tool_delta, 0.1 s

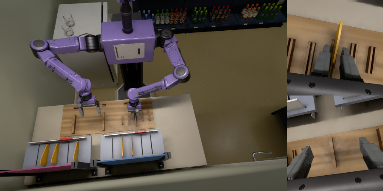R -320 971 329, 5 86 -51, -100 1 -10, 94. L -48 1138 361, 5 87 -50, -99 0 -10, 23. Base. Camera 1205, 1 90 43, 100 -1 0

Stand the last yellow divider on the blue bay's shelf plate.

R500500500 L500500500500500500477 B500500500
